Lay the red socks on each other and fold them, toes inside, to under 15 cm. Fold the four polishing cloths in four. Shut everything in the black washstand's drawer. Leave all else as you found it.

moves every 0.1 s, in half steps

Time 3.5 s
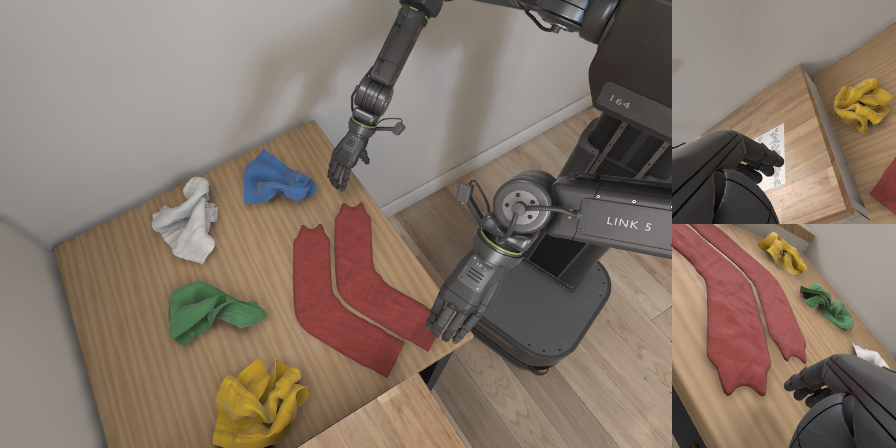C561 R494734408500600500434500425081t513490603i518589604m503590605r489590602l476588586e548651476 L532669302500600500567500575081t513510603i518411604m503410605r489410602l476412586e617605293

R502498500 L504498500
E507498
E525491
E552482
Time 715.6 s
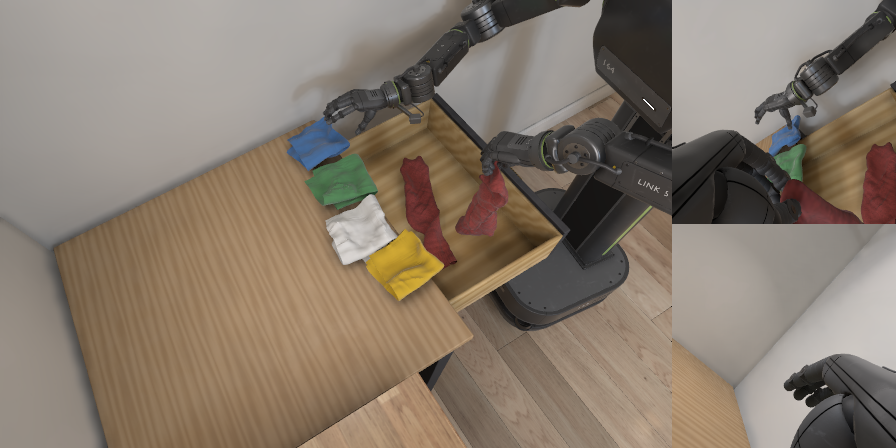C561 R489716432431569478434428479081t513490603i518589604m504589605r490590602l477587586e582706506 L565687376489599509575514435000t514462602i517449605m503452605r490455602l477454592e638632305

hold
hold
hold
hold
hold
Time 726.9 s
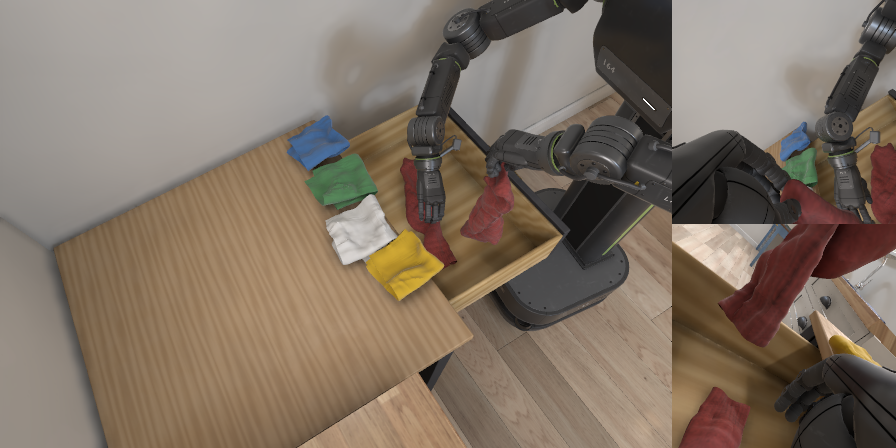C561 R542754389498599488514488402036t513515605i518563605m504563605r490565602l477566591e568702484 L562671364490599510569514429000t514462602i517449605m503453605r490455602l477454592e644634302

R523584460516484498500
R521578465513486499500
R516556476
R509532489
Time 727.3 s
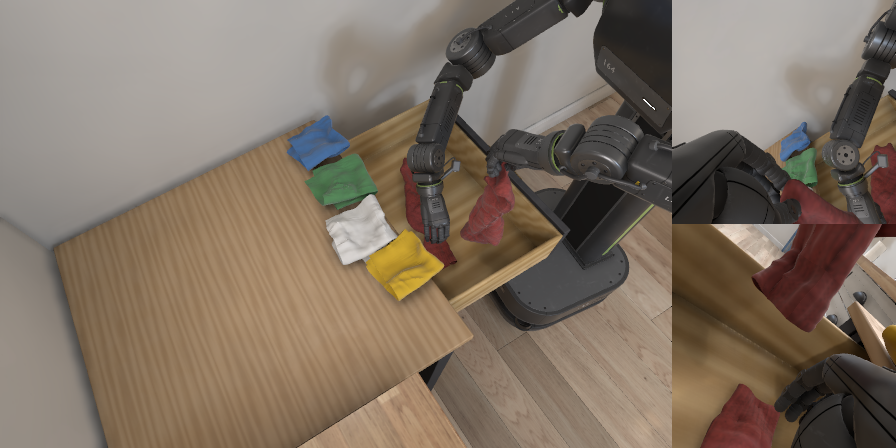C561 R545767384501600496522496403036t513515605i518563605m504563605r490565602l477566591e569705472 L562671364490599510569514429000t514462602i517449605m503453605r490455602l477454592e644633302

hold
hold
R502500501500500500500
hold
hold
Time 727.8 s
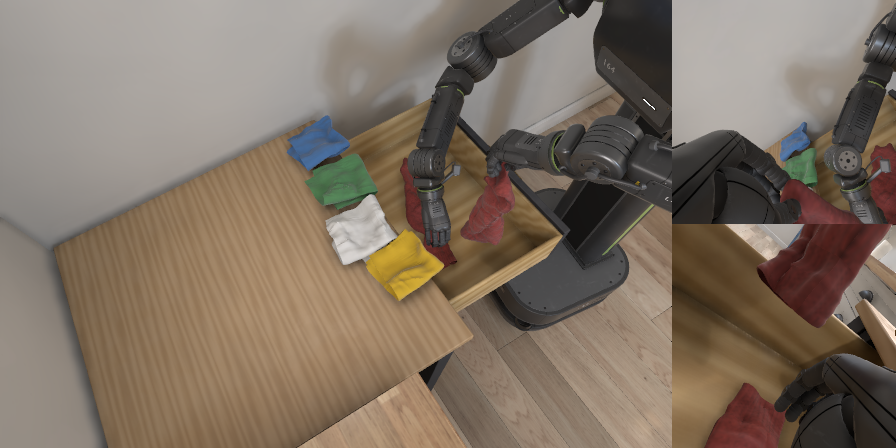C561 R546769383501600496523496403036t513515605i518563605m504563605r490565602l477566591e569706471 L562671364490599510569514429000t514462602i517449605m503453605r490455602l477454592e644634302

hold
R502518494
R504536486502498501500
R504552480
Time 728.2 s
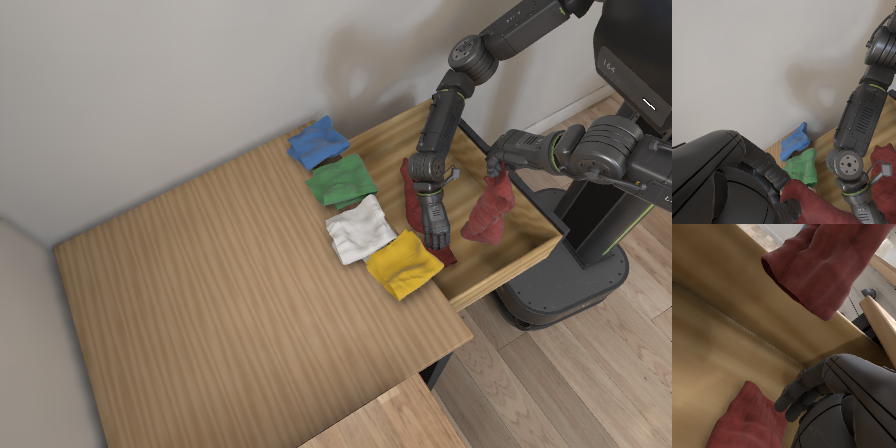C561 R546772382501600497524497403036t513515605i518563605m504563605r490565602l477566591e570706469 L562671364490599510569514429000t514462602i517449605m503453605r490455602l477454592e644634302

R505556478502496501500
R504550484
R504538491
R503530497
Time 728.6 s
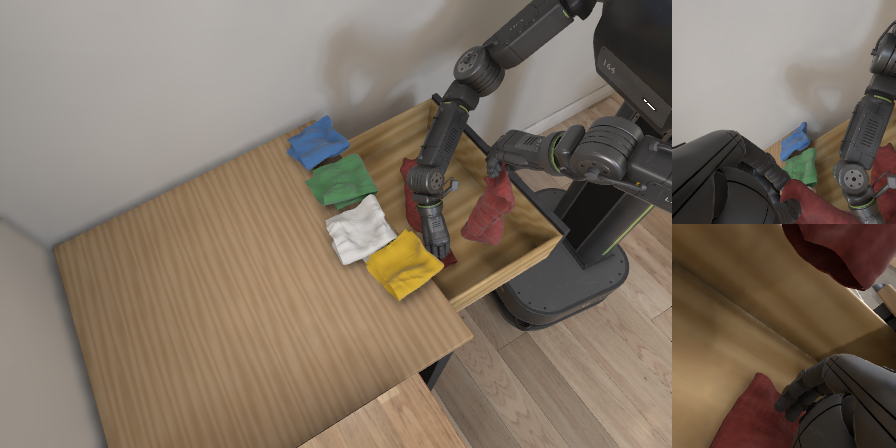C561 R546780379501600497525497403036t513515605i518563605m504563605r490565602l477566591e572708461 L562671364490599510569514429000t514462602i517449605m503453605r490455602l477454592e644634302

R502526501
hold
hold
hold
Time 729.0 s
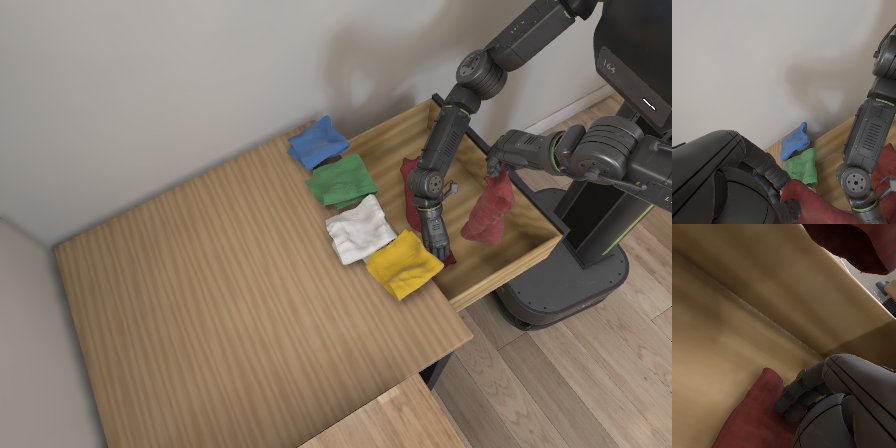C561 R546783379501600498525497403036t513515605i518563605m504563605r490565602l477566591e574709459 L562671364490599510569514429000t514462602i517449605m503453605r490455602l477454592e644634302

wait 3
R502502501502500501500
hold
R512502498502490501500t499500500
R520502498502480501500
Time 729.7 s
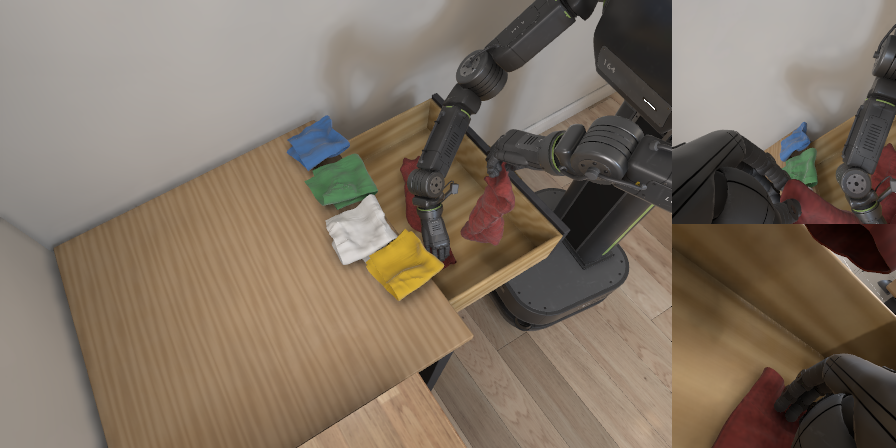C561 R546783379500600499526499403036t512515605i518563605m504563605r490565602l477566591e574709459 L563671364490599510569514429000t514462602i517449605m503453605r490455602l477454592e644634302

R528502496500470500500
R532500496500466500500t501501500
R536500497500464500500t502501500
R535500499500464500500t503501500
